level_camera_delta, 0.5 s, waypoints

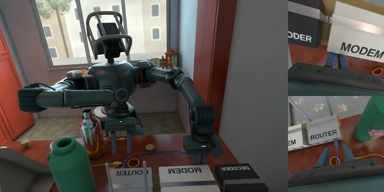R -110 406 472, 0 84 -54, -100 0 1, 44. L 172 460 433, 0 100 -1, -100 0 0, 14. Base. Camera 533, -2 37 93, 100 6 0

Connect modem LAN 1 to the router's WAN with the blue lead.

R500500500 L499500505498500501487
